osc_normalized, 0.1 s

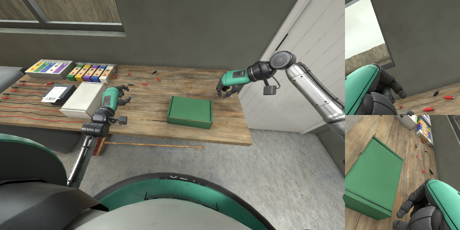R 496 -166 141, 14 0 -99, 21 98 3, 0, tips 15 37 125, 16 56 125, 6 43 74, -10 40 66, -21 39 60. L 454 278 132, 77 -17 -62, -64 -24 -73, 12, tips 15 -27 124, 15 -66 126, 7 -43 74, -10 -40 66, -22 -39 60. Base. Head 8 53. Camera 93 9 528, 56 8 -82, 14 -99 -1

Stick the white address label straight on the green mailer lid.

[0.000, 0.000, 0.000, 0.000, 0.000, 0.000, 1.00, 0.000, 0.000, 0.000, 0.000, 0.000, 0.000, 0.000, 0.000, 0.000, 0.000, 0.000, 0.000, 0.000, 0.000, 0.000, 0.000, 0.000, 0.000, 0.000, 0.000, 0.000, 0.75, 0.000, 0.000, 0.000, 0.000, 0.000, 0.000, 0.000, 0.000, 0.000, 0.000, 0.000, 0.000, 0.000, 0.000, 0.000, -0.007, 0.039, 0.001, 0.000, 0.000]
